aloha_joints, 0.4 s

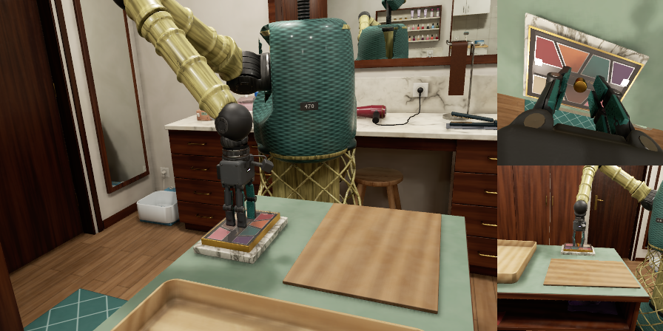R joints 128 31 28 114 -67 -45 -14, 654 -206 60, 1 0 -100, 93 -36 0, 43. Torso joints 605. Base. Camera 1572 -103 464, -95 -8 -29, -6 100 -7
[2.241, 0.539, 0.491, 1.993, -1.171, -0.784, -0.237, 0.38, 0.605, 0.000, 0.000, 0.000]

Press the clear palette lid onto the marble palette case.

[2.248, 0.542, 0.492, 1.995, -1.164, -0.791, -0.242, 0.38, 0.605, 0.000, 0.000, 0.000]
